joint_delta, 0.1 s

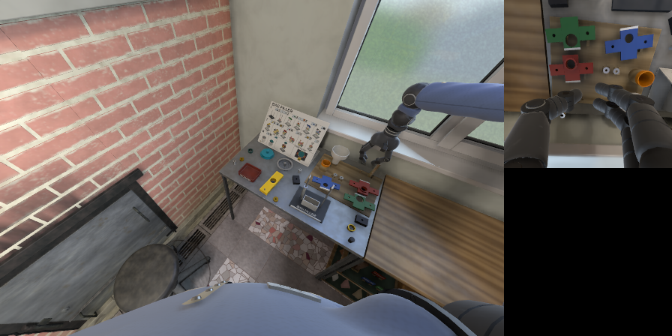R joints 103 59 -125 85 -66 8 59, 774 -603 989, 0 1 -100, 55 83 1, 20, tips 0 -22 177, 15 21 178, -15 21 178. Torso joints 858. Base. Head 2 50. Camera 134 -7 1669, 64 3 -77, 4 -100 -1

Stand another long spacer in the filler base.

R473490503419512520419499t500500500i500500500m500500500 T502
